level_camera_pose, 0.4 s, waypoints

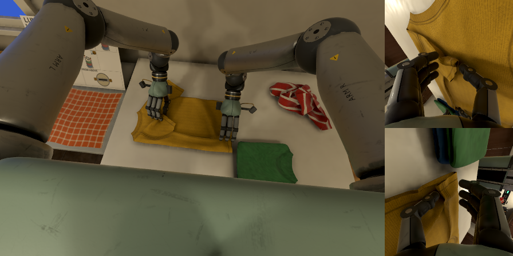R 139 637 272, -10 66 -74, -10 -75 -65, 39, tips 0 -29 145, 23 28 147, 0 28 146, -23 29 147. L -137 638 373, -6 81 -58, 44 54 71, 41, tips 0 30 145, 23 -28 147, 0 -28 147, -23 -29 146. Base. Head 6 64. Camera 1494, 0 90 43, 100 0 0
R535659318490566426490425435039t500500500i500500500m500500500r500500500 L466659343494581442544554571041t500500500i500500500m500500500r500500500 B500500500 E500500

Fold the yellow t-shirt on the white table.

R535659318490566426490425435045t500496501m500501499 L466659343494581442544555571041t500501500m500499500
